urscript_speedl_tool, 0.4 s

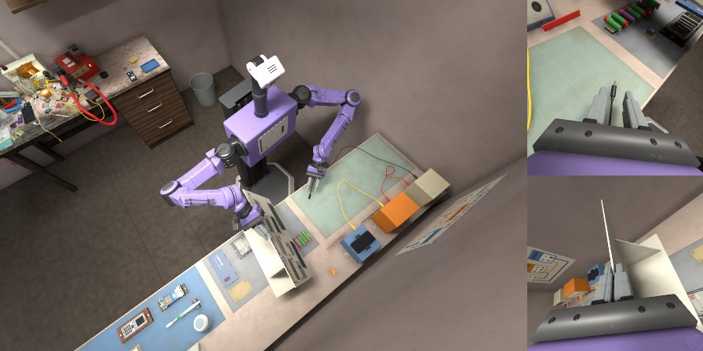R -34 973 213, 61 58 -54, -79 50 -36, 7. L 199 1307 539, -22 66 -72, -95 1 30, 30. Base. Camera 1363, -5 90 43, 100 5 0

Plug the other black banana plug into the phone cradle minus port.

speedl(in_tool([0.000, 0.000, 0.000, 0.00, 0.00, 0.00]), a=5) # right
rq_move(254) # right
speedl(in_tool([-0.022, 0.000, 0.078, -0.02, 0.00, 0.01]), a=5) # left
rq_move(172) # left
set_base([0.000, 0.000, 0.000])
